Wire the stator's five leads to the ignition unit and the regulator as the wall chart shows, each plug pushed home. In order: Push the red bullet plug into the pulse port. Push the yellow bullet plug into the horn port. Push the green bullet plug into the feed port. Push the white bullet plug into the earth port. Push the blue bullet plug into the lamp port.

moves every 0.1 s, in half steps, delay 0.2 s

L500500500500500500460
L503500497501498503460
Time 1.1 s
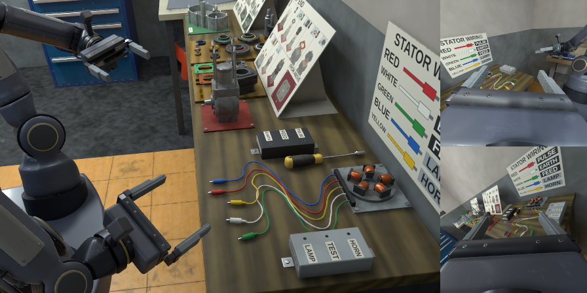C536 R476623378568507573565540435110e394555347 L437602477570507429429516431110e347559471

L510500493503496508460
L521502487505494518500
L532506482507492527500
L538510480509488533460
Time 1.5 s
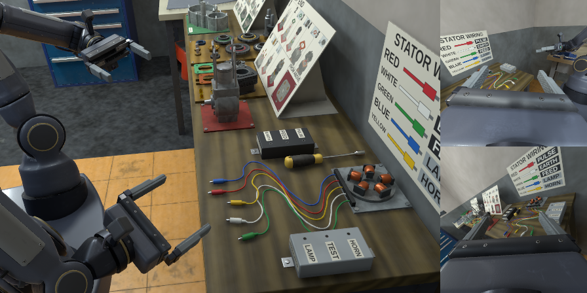C536 R476623378568507573565540435110e394555346 L438603476571511431430514430102e346559470

L540514479511486534460
L540518479511488534462
L540524479511488534500
L540528479511486534500
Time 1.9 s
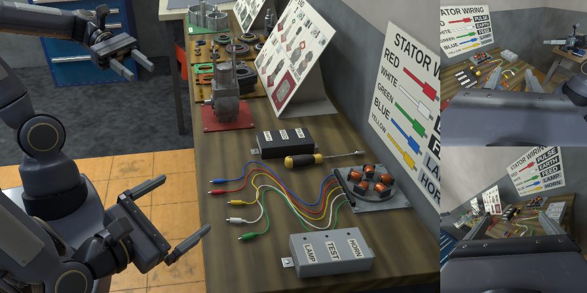C536 R476623378568507573565540435110e394555346 L448606471571536439434502425037e343560467

L538530478511486534500
L538534480509488535500
L539540480509488535500
L538542480510488535500
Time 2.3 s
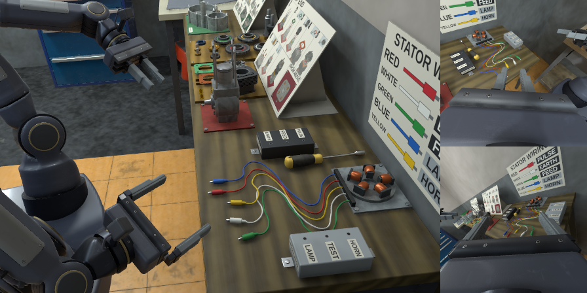C536 R476623378568507573565540435110e394555346 L455612467565556449442494419028e346559468

L538544480511488534500
L536546479509486533500
L535550481509486535500
L534550482511488534500
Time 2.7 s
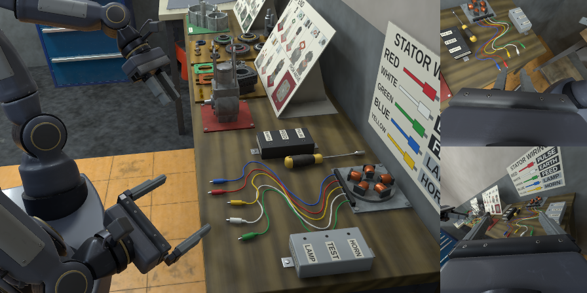C536 R476623378568507573565540435110e394555346 L464621462552575459451487414028e356557476

L532550482511488534500
L526542485507488527500
L519534491506490520500e564510520
L512526492506494516500e548498486
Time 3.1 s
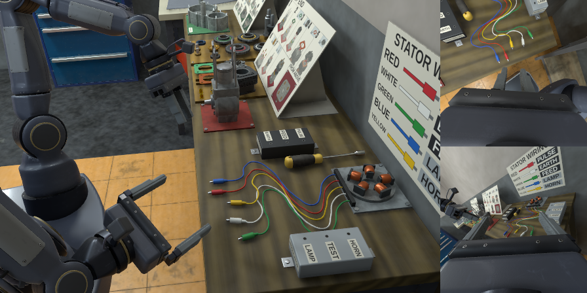C536 R476623378568507573565540435110e394555346 L471632458535589469463483409028e375559491

L510522491505496513500e540490470
L510522493505494513500e539488463
L513530490505492518500e552490453
L518540488507492523500e566494440
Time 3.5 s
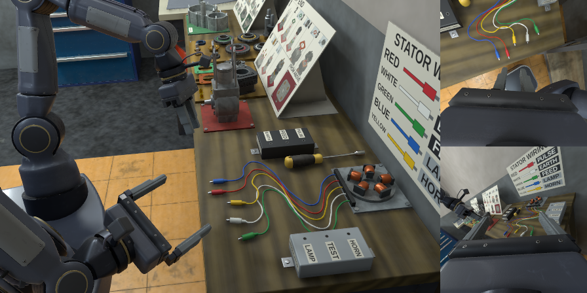C536 R476623378568507573565540435110e394555346 L475639456524594475471482406028e389559489

L521546487509490528500e578500429
R498498499 L523552488510488531500e588508421
L523556488510488531500e592518416
L520558489511488534500e595530415
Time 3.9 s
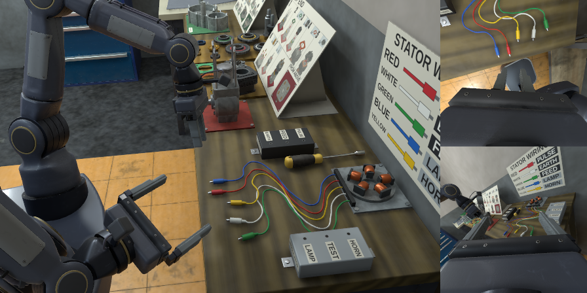C536 R476623378568507573565540435110e394555346 L479647454509598481479483404028e400558478

L516556489511488534500e591542420
L515558491511488534500e591554420
L512558492509488533500e584564424
L510556493509488533500e581574427
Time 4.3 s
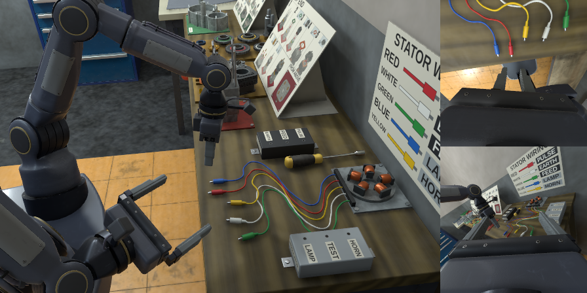C536 R476623378568507573565540435110e393555347 L484660451485598489492488401028e420564460

L507552494509488533500e573580434
L505550498510488531500e566586440
L502544501509490528500e555584450
L500530500506494520500e536564468
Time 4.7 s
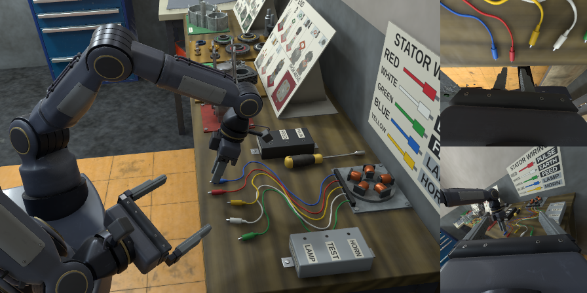C536 R476623378568507573565540435110e393555347 L486673450459591495505496400028e441585441

L497516501502496510500e519538482
L497506501500498504500
L497500501
hold
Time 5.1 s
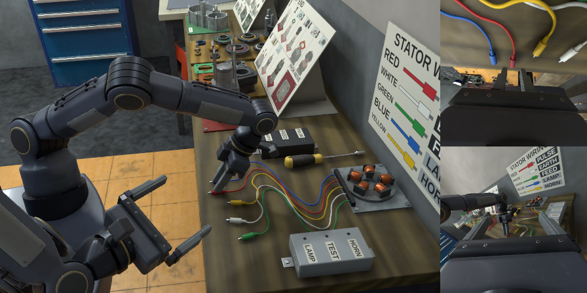C536 R476623378568507573565540435110e393555347 L486678449450587496508500400028e446594436

hold
hold
hold
L497496503
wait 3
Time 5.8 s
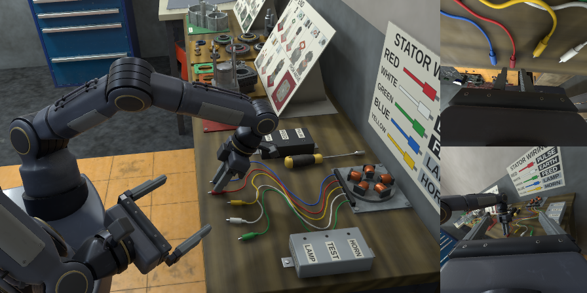C536 R476623378568507573565540435110e393555347 L486678450450586496508500400028e446594436

L497508503
L494518504
L497526503
L497526503
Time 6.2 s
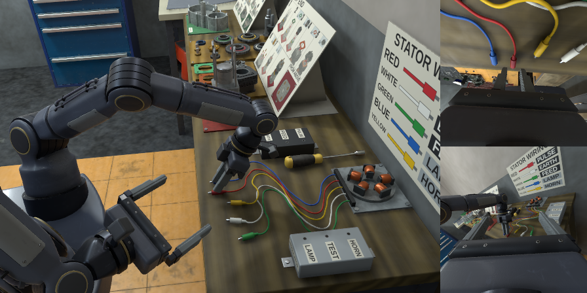C536 R476623378568507573565540435110e393555347 L486679450450586496508500400028e446594436

L497522503
L497514501
hold
hold
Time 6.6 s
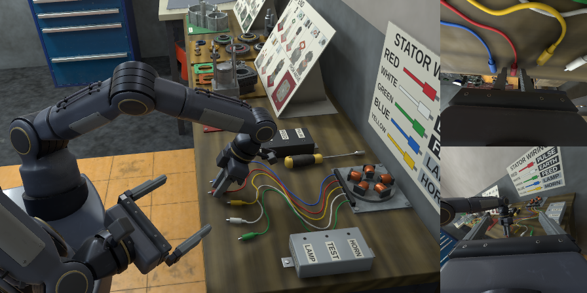C536 R476623378568507573565540435110e393555347 L486684450450586496508500400028e448597436

L497498501500500500472
hold
hold
hold
hold
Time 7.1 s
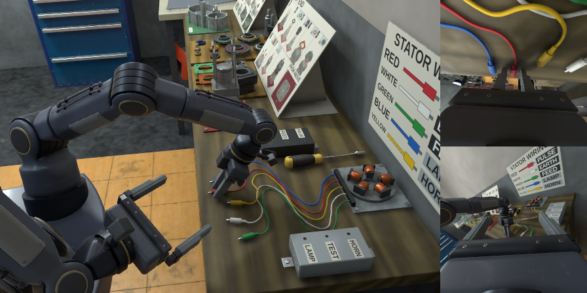C536 R476623378568507573565540435110e393555347 L486684450450586496508500400019e448597436

hold
hold
hold
L499486502500500496500
L503470503502500490500
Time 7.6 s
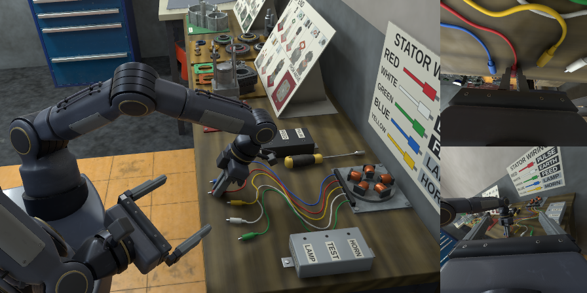C536 R476623378568507573565540435110e393555347 L486684450450586496508500400012e448597436

L509454509503500479500e470462478
L518446514505500469500e459454473
L528444521505498465500e460452487
L537446530505498465500
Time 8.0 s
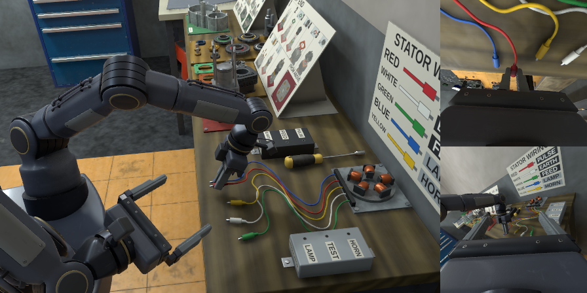C536 R476623378568507573565540435110e393555347 L488676452463593497508501400012e442589433

L549454537506498463500
L555462540506498463500
L562464543506498463500
L565470546505500465500
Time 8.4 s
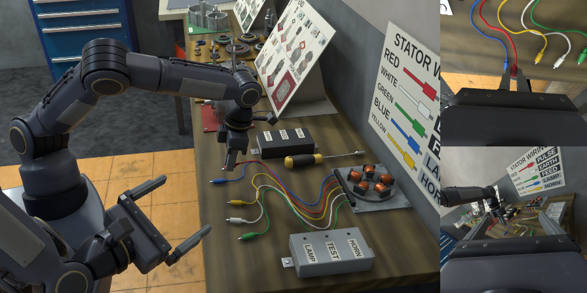C536 R476623378568507573565540435110e393555347 L497667458485599500510501400012e437583433

L569476551505500465500
L573480552504498462500
L573484552504498462500
L573488552506498463500
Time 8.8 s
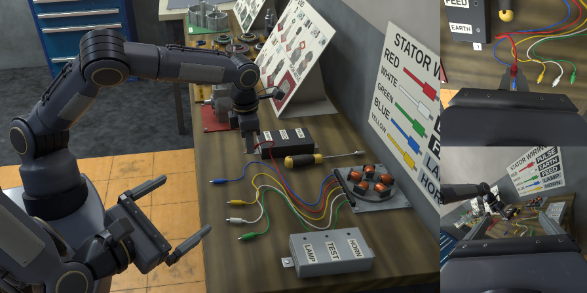C536 R476623378568507573565540435110e393555347 L512661468512599503511502401012e435580438

L573492552506498463500
L572496550505498465500
L568500548506498463500
L567504545506500463500
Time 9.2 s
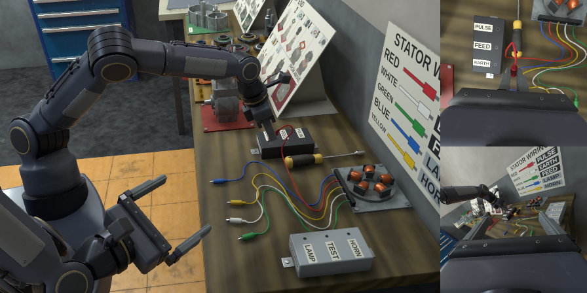C536 R476623378568507573565540435110e393555347 L530659480540591507513502401012e439581445

L562506543504500462500
L555508538504500462500
L546512534504498462500
L538514528506498463500
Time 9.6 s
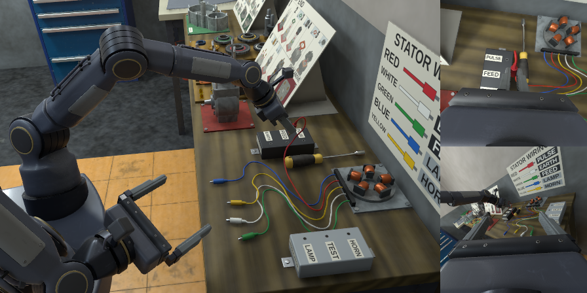C536 R476623378568507573565540435110e393555347 L543660488561579509514501401012e441583451

L526512520505498469500
L514516513502498475500
L508510506502500477500
L505504504502500481500
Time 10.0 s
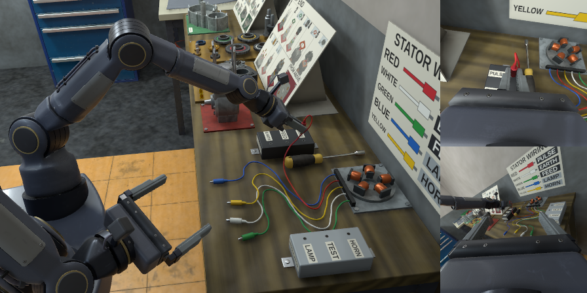C536 R476623378568507573565540435110e393555347 L551664493579560513516500401012e442584472

L504498502502500486500
L502496496
hold
hold
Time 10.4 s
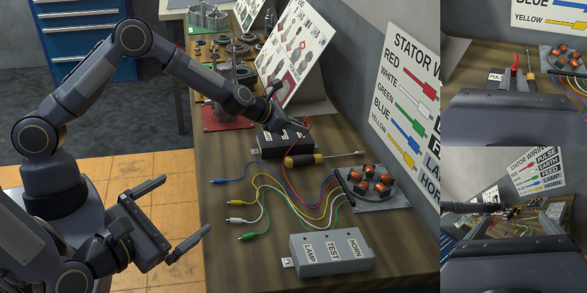C536 R476623378568507573565540435110e393555347 L552665494584552514516500401012e439588489

hold
L498498499501500498500
hold
L498506499
L498518499
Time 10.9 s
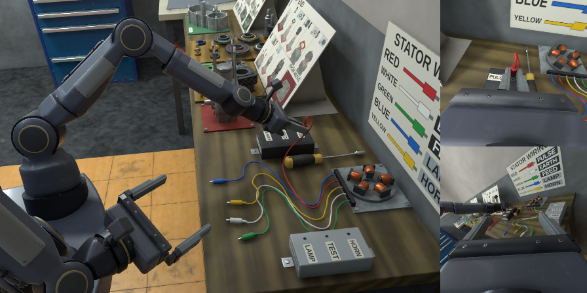C536 R476623378568507573565540435110e393555347 L552665494585551514516500401012e439588490

L498522499499500497500
L498518499
L498516499500500500500
L498516499501500503500
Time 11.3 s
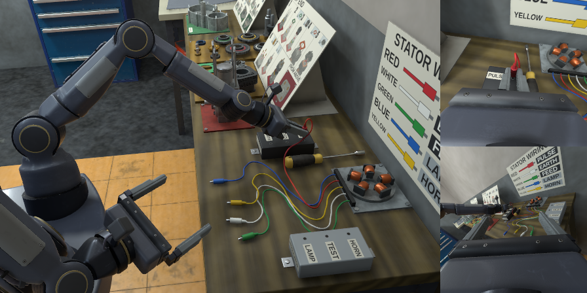C536 R476623378568507573565540435110e393555347 L552669494585550514516500401012e440592493

L496520500500500504500
L494526499498500505500
L494530499498500505500e511508490
L494532499e512508488
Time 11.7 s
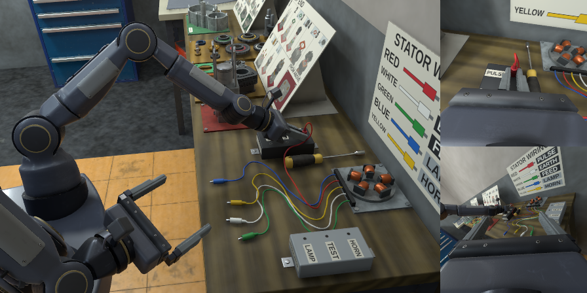C536 R476623378568507573565540435110e393555347 L552671494585551514516500401012e441594493

L494530499499502506500e509508491
Le508508493
L494524499
L496512500500500504500
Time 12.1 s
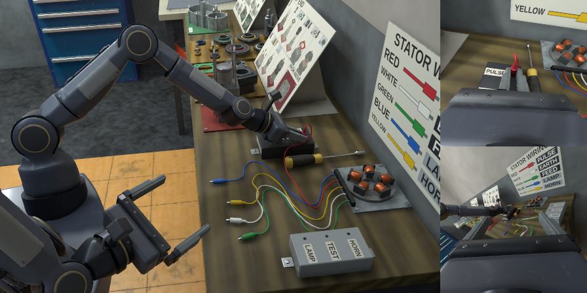C536 R476623378568507573565540435110e394555346 L552672494585550514516500401012e441594493

L496506498499500502500
hold
hold
hold
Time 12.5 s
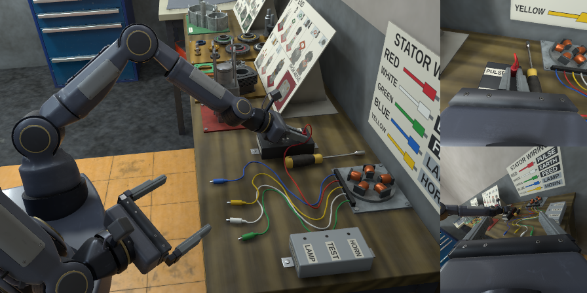C536 R476623378568507573565540435110e393555347 L552672494585550514517500401012e441594493

L496500498
L496494498502502501500
hold
L496494498501500498500
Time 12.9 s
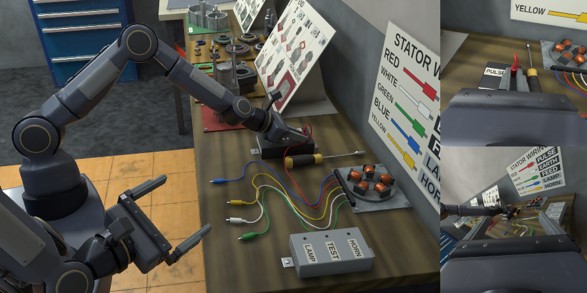C536 R476623378568507573565540435110e393555347 L552672494585551514516500401012e441593493

hold
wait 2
L498494499
hold
L498494499500500500500
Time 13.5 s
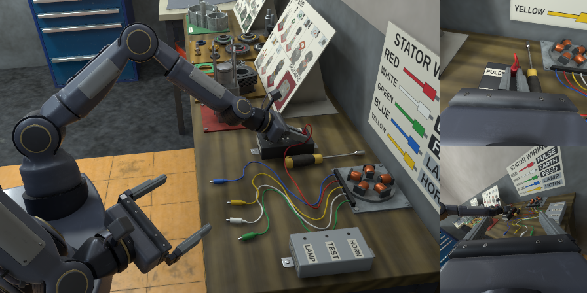C536 R476623378568507573565540435110e393555347 L552672494585550514516500401012e441593493

hold
hold
L496494498501500498520
hold
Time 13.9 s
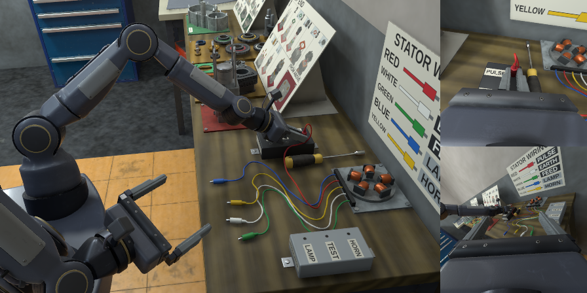C536 R476623378568507573565540435110e393555347 L552672494585551514516500401012e441593492

hold
hold
hold
hold
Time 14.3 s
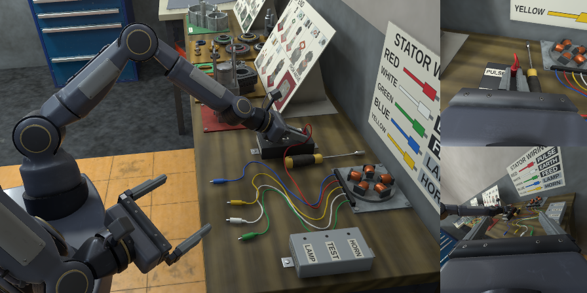C536 R476623378568507573565540435110e393555347 L552672494585550514516500401015e441593492

hold
hold
hold
hold
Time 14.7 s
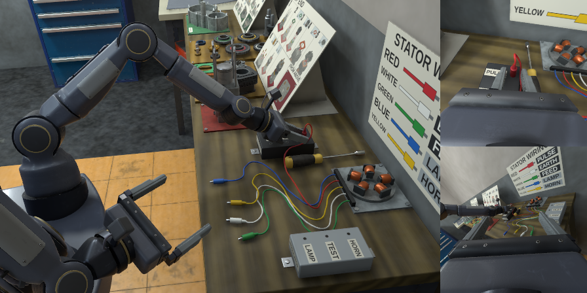C536 R476623378568507573565540435110e393555347 L552671494585550514516500401032e441593493

L499498502
hold
L499498502501500498500
hold
L497498501501500498468
L498496499
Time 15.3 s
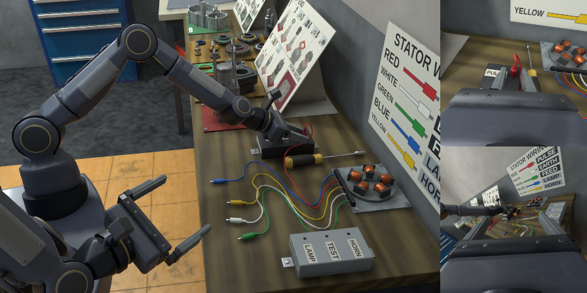C536 R476623378568507573565540435110e393555347 L552671494586550514516501401032e441593493

L498498499500500500500
hold
hold
hold
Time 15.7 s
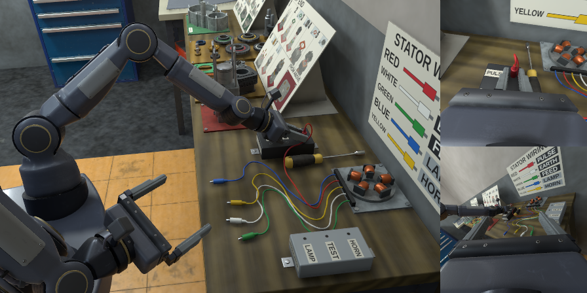C536 R476623378568507573565540435110e393555347 L552671494586549514516501401013e441594493

hold
hold
L496512500498500504500
L494526499499500506500
L494536499499500508500
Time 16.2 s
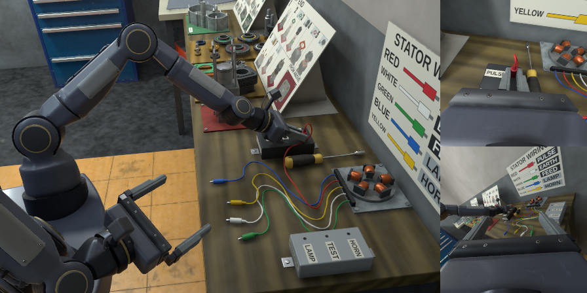C536 R476623378568507573565540435110e393555347 L552671494586549514516500401012e441594493

L494540499
L494544499
L494540499
L494526499499500506500
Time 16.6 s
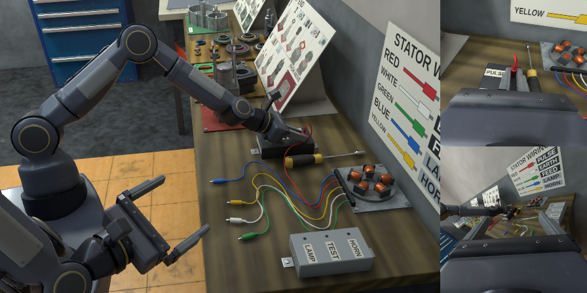C536 R476623377568507573565540435110e394555346 L552671494586549515517500401012e441595494

L496510500499500502500
L496506500
hold
hold
